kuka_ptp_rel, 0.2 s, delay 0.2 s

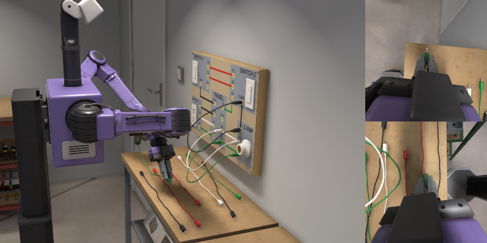R joints 89 4 71 97 33 133 -55, 392 -41 904, 10 -56 -82, -99 -17 0, 12. L joints 139 61 10 127 37 92 -59, 380 437 902, 4 57 -82, 100 -7 1, 12. Torso joints 787. Camera -63 -1507 1563, 32 91 -27, 94 -33 2

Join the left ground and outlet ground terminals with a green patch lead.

R: PTP_REL {A1 4.01, A2 -0.96, A3 1.18, A4 1.32, A5 0.34, A6 -3.32, A7 -7.62}
R: GRIP(0.0)
L: PTP_REL {A1 0.24, A2 -3.38, A3 4.34, A4 -2.10, A5 6.43, A6 -0.55, A7 -12.08}
L: GRIP(0.0)
